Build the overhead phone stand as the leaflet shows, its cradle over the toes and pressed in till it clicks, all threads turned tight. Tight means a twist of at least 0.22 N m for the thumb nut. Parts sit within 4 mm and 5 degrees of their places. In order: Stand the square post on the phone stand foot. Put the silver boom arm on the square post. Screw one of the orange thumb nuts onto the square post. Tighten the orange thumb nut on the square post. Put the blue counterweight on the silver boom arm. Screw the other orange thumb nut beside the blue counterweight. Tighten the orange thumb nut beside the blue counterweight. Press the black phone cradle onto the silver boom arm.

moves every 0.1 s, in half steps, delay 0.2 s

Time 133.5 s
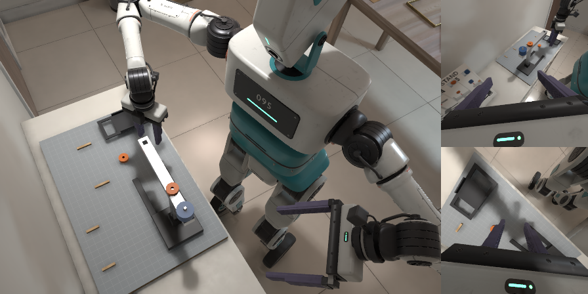C557 R453744415500600500590500456054e441669489 L537681311429567520523495597128e638688305

R413498478500510500500
R432508483500508502500
R459514490
R482514497500502502500
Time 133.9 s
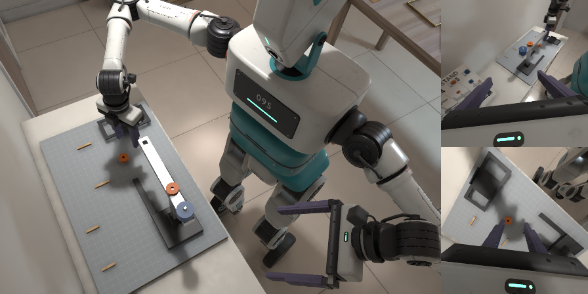C557 R433743410501600500586499449054e439669485 L537681311429567520523495597128e638688305

R494508499
hold
hold
hold
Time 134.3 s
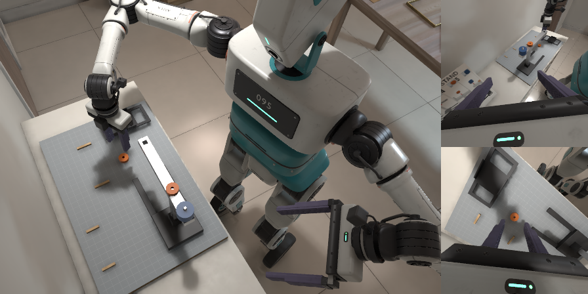C557 R431745409500600500586500448054e439670484 L537681311429567520523495597128e638688305

R500510500
R500524500
R502546500
R502562498e496508491
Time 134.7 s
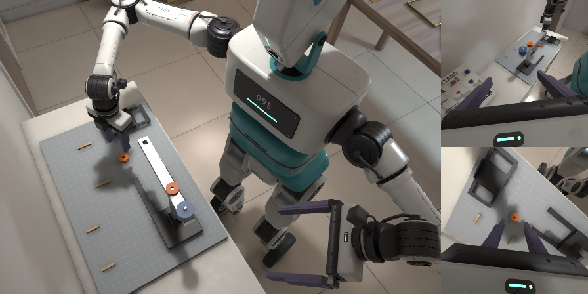C557 R431747409500600500586500448054e439671484 L537681311429567520523495597128e638688305

R500568500
R498564500
R502554500
R500540500
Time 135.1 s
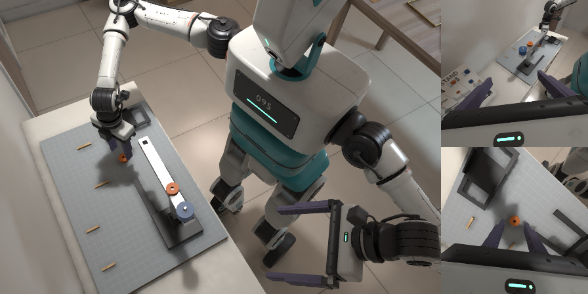C557 R431761409500600500586500448054e438673481 L537681311429567520523495597128e639688305

R500526500
R500518500
R500510500
hold
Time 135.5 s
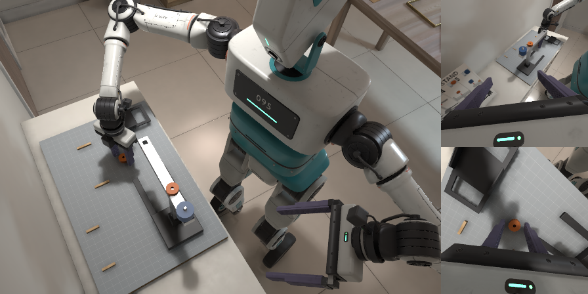C557 R431768409500600500586500448054e438675480 L537681311429567520523495597128e639688305

hold
R502500500500500500467
hold
R500500500
hold
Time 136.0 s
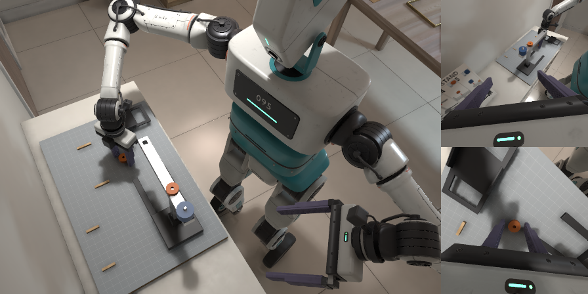C557 R431768409500600500586500448054e438676480 L537681311429567520523495597128e639688305

hold
hold
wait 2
R500486500
R500468500
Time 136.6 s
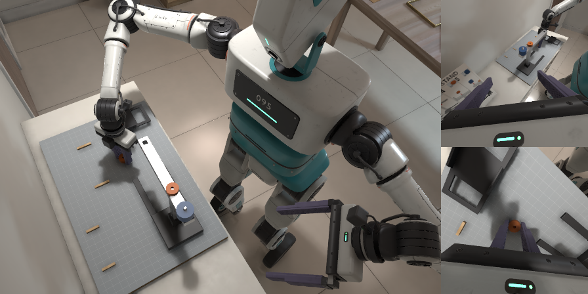C557 R431768409500600500586500448032e438676480 L537681311429567520523495597128e639688305

R501444496
R504422491
R508408481
R512404470
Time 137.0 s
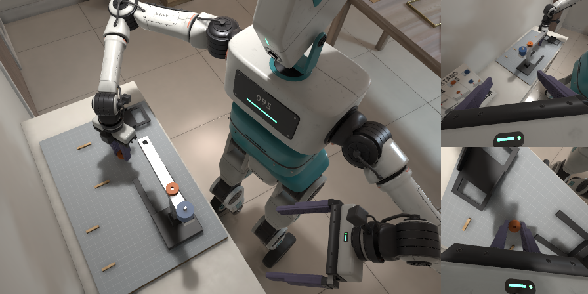C557 R432757408500600500586500448032e438673482 L537681311429567520523495597128e639688305

R516408460
R519412453e486468457
R522414447e485464448
R523418441
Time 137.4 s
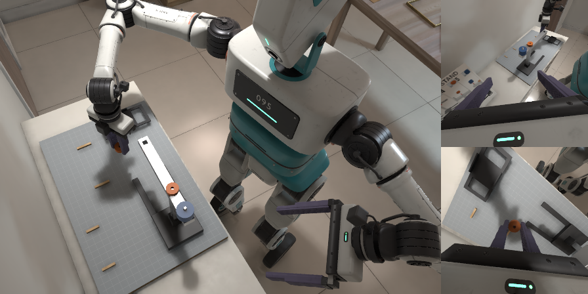C557 R435736400500600500586500448032e436667475 L537681311429567520523495597128e639688305

R528422438
R530424434
R535430433
R537432430
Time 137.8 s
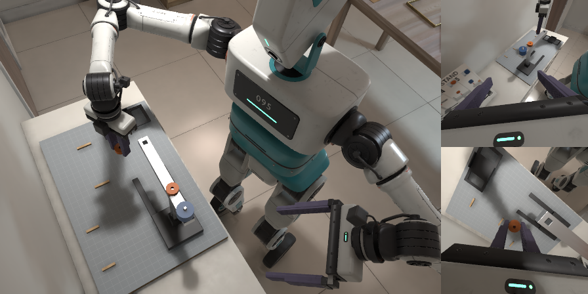C557 R441719387500600500586500448032e433660461 L537681311429567520522495597128e639688305

R540436428
R544442427e513460421
R548448426e519460420
R552452426
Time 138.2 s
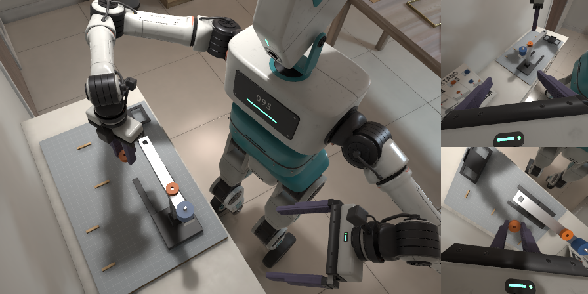C557 R450705371500600500586500448032e435652443 L537681311429567520522495597128e639688305

R561460426
R564470429
R562484438
R558494452
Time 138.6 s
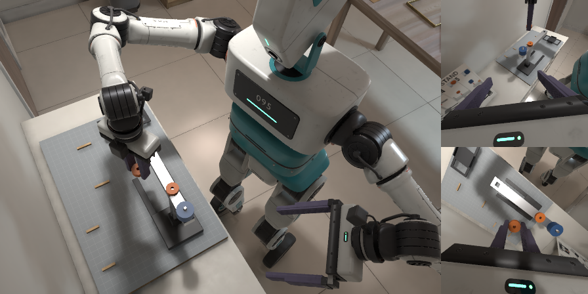C557 R463696355500600501586501448032e442645425 L537681311429567520522495597128e639688305

R542500469
R526502482
R512502492
hold
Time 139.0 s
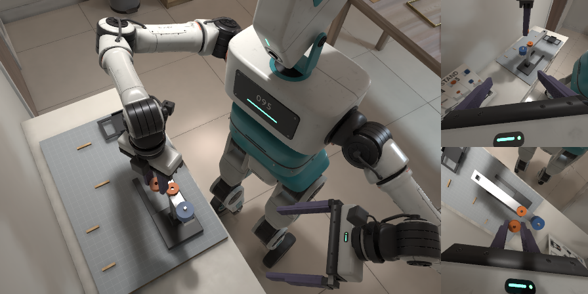C557 R473695348500600500586500448032e446644416 L537681311429567520523495597128e639688305

hold
hold
R514500492
R528500483
R544496474e526486468
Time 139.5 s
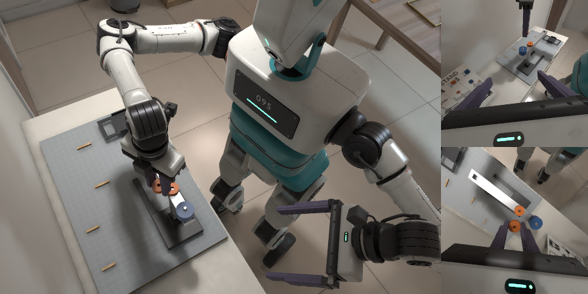C557 R473695348500600500586500448032e447644415 L537681311429567520523495597128e639688305

R553496467
R555504467
R548516470
R530528481
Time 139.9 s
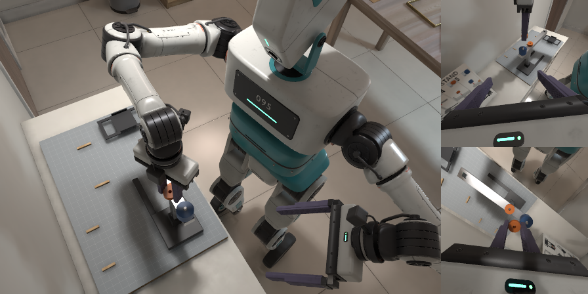C557 R485695341500600500586500448032e453642407 L537681311429567520523495597128e639688305

R514534492
R502530498
R500520500
R500510500
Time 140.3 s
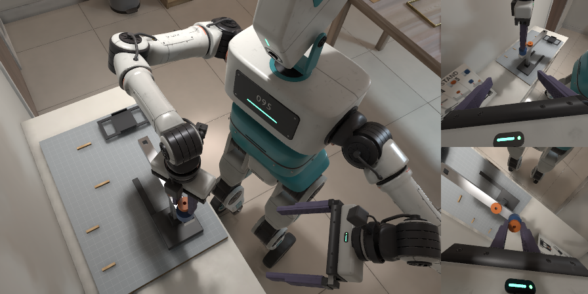C557 R489701338500600500586500449032e455645404 L537681311429567520523495597128e639688305

hold
hold
hold
R500504500498542498500
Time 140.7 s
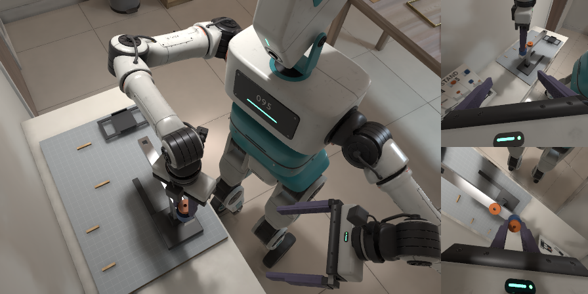C557 R489702338499600500586501448032e455645404 L537681311429567520523495597128e639688305

R500504500498586498500
R500504500498602498500
R500504500498604498500e501484506
R500504500498604498500
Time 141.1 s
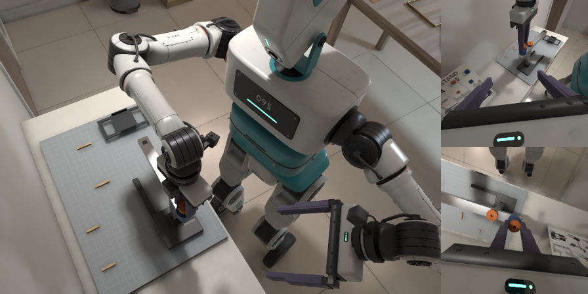C557 R489702338499600500550500414032e455643404 L537681311429567520523495597128e639688305

R502504500498604498500
R502504500498604498500
R500504500498604498500e505480507
R500504500498604498500
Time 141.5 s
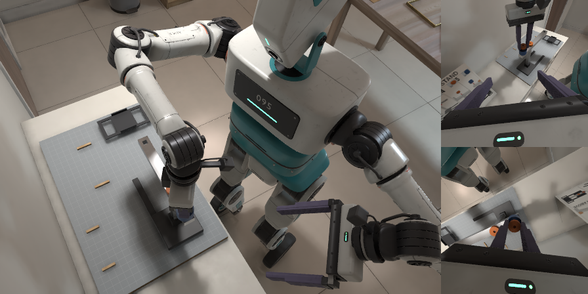C557 R489702338499600500475500403032e456640405 L537681311429567520523495597128e639688305

R500504500498604498500
R500502500500604500500
R500502500500604500500
R500502502500602498500e511476506
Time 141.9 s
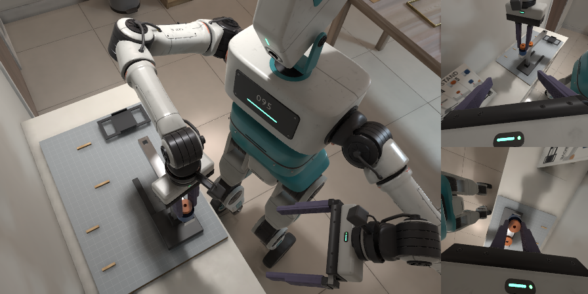C557 R489702338499600500414499448032e458635406 L537681311429567520523495597128e639688305

R500502502500602498500
R502502502500602498500
R502502500500602498500
R502502500500602498500
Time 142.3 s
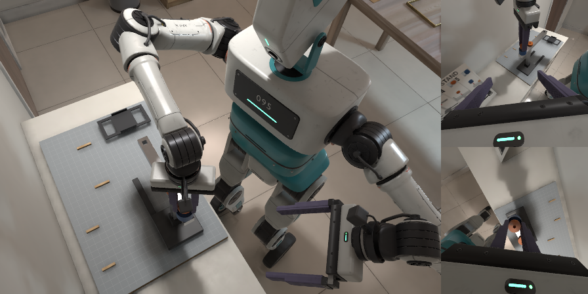C557 R489702338499600500403499523032e461630407 L537681311429567520523495597128e639688305

R502502500498604498500
R502502500498604498500e517474507
R502502500499602496500
R502502498498602498500
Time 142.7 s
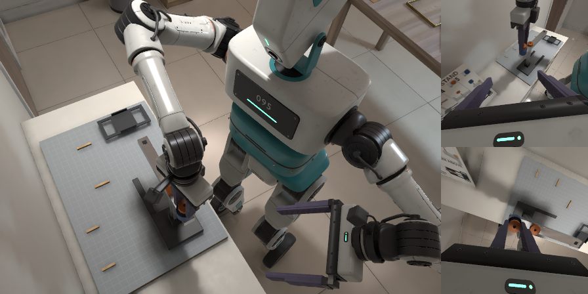C557 R489702338498600500447499585032e464625408 L537681311429567520523495597128e639688305

R502502498498602498500
R500502498498602498500
R500502500498602500500
R500502500498602500500e531472506
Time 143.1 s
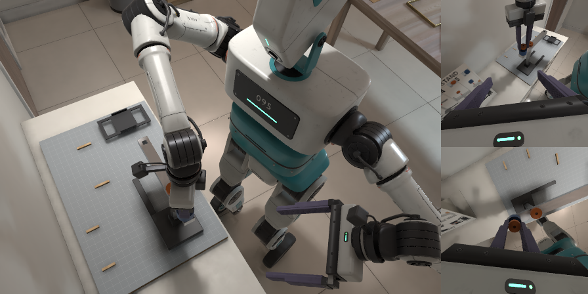C557 R489703338500600501530499595032e469620409 L537681311429567520523495597128e639688305

R500502500498596500513
R500502500498560500500
hold
R500502500500502500500
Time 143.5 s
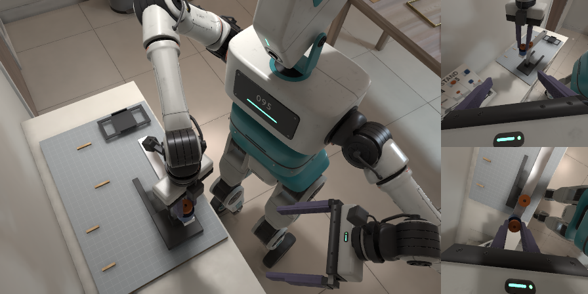C557 R489703338500600500576500565033e475615409 L537681311429567520523495597128e639688305

hold
hold
hold
hold
R500500500500454500500
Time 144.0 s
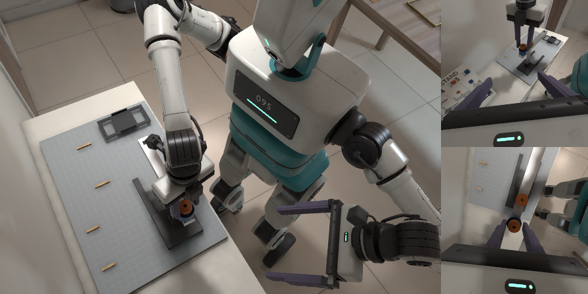C557 R489703338500600500576500565045e475615409 L537681311429567520523495597128e639688305

R500500500500410500500
R498500500500394500500
R498500500500392500500
R500500500500392500500
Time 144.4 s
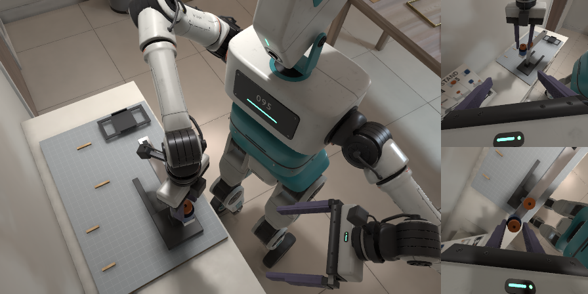C557 R489703338500600500532500595045e470619409 L537681311429567520523495597128e639688305

R500500500500392500500
R500500500500392500500
R500500500500392500500
R500500500500392500500e485520495
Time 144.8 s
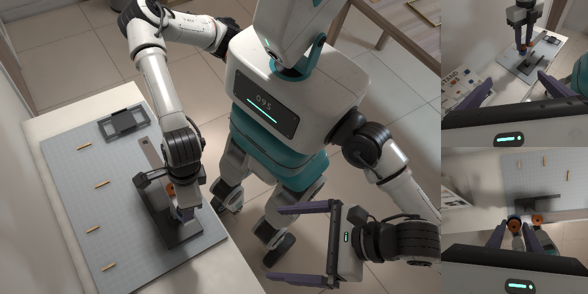C557 R489703338500600500453500588045e464625408 L537681311429567520523495597128e639688305

R500500500500392500500
R500500498500392500500
R500502500500392500500
R500500500500392500500
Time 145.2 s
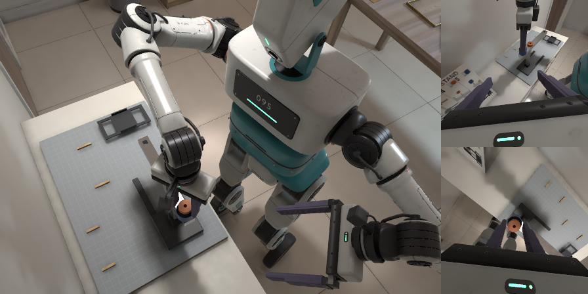C557 R489703338500600500403500526045e460630407 L537681311429567520523495597128e639688305

R500500500500392500500
R500500500500392500500e491518496
R500502500500392500500
R500500500500392500500
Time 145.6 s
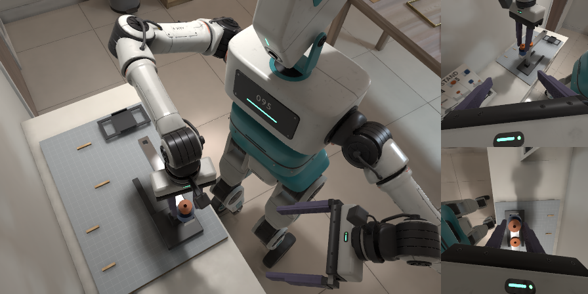C557 R489703338500600500415500447045e457636406 L537681311429567520523495597128e639688305

R500500500500392500500
R500500500500392500500
R500502500502392500500
R500500500500392500500e497514495
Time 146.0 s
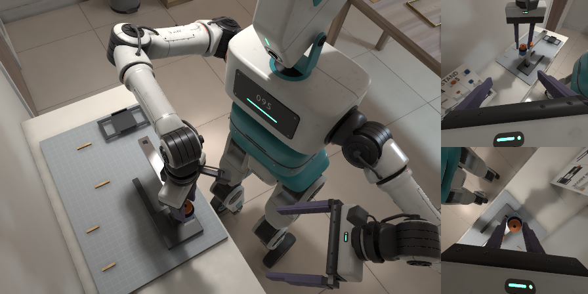C557 R489703338500600500481500402045e455641405 L537681311429567520523495597128e638688305

R500500500500392500500
R502500500500392500500
R500502500500392502500
R500500500500392502500
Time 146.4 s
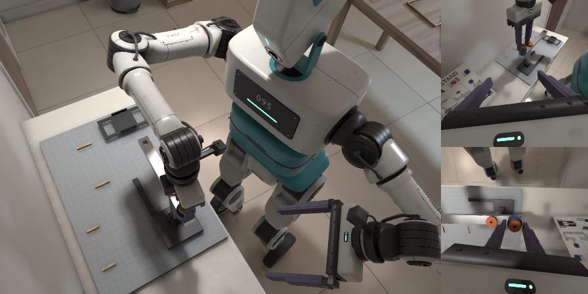C557 R489703338500600500558500419045e454644404 L537681311429567520523495597128e639688305

R500500500500392500500
R500500500500390500500
R500500500500398500475e501506496
R500500500502434500500
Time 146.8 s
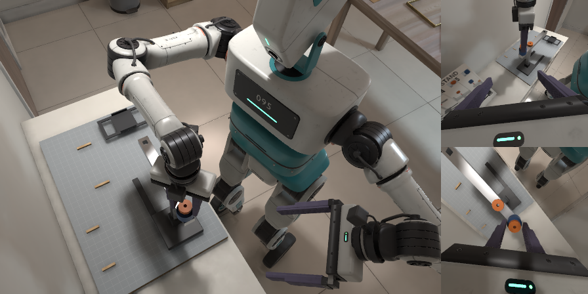C557 R489703338500600500599500488045e454648404 L537681311429567520523495597128e639688305

R500500500500474500500
R500500500500494500500
hold
hold
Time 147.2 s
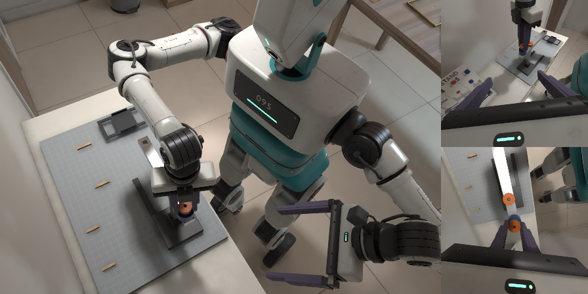C557 R489703338500600500598500518032e454648403 L537681311429567520523495597128e639688305

hold
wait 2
R500500500500546500500
R500500500500592500500
R500500500500608500500
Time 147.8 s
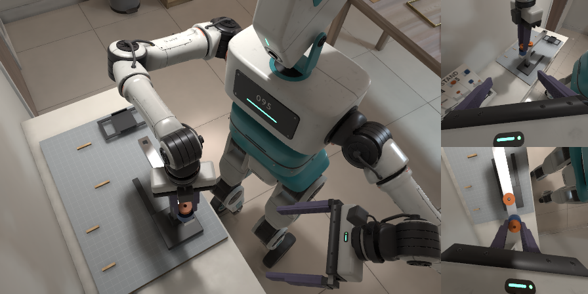C557 R489703338500600500600500505032e454648403 L537681311429567520523495597128e639688305

R500500500500608500500
R500500500500608500500
R502500502500608500500e503480507
R502500502500608498500
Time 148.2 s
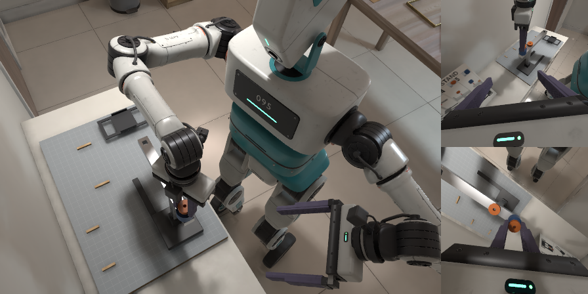C557 R489703338499600500564501424032e454645404 L537681311429567520523495597128e639688305

R500500500500610498500
R500502500498610498500
R502502500498608498500
R502502500498608498500e507478507
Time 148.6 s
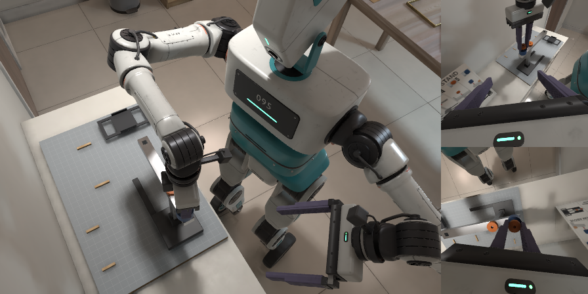C557 R489703338499600500498500400032e455641405 L537681311429567520523495597128e638688305

R500502500498610498500
R500502500500610498500
R500502500500608498500
R500502500500608500500
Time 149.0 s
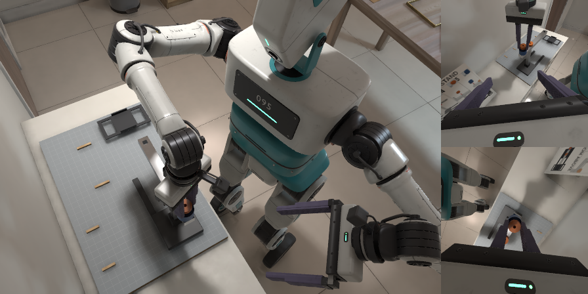C557 R489703338499600500419500442032e457637406 L537681311429567520523495597128e639688305

R502502500500610498500
R502502500498610498500e511474506
R502502500498608498500
R502502500498608498500
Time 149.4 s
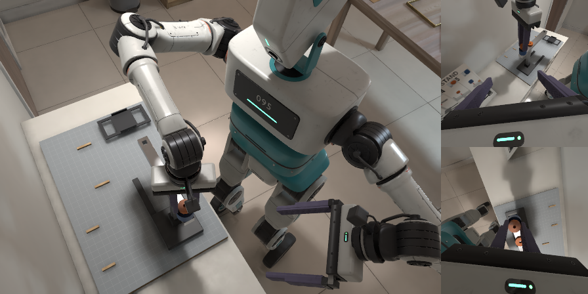C557 R489703338499600500400499510032e460631407 L537681311429567520523495597128e639688305

R502502500498608498500
R502502500498608498500
R502502500498610498500
R502502498498610498500e521474506
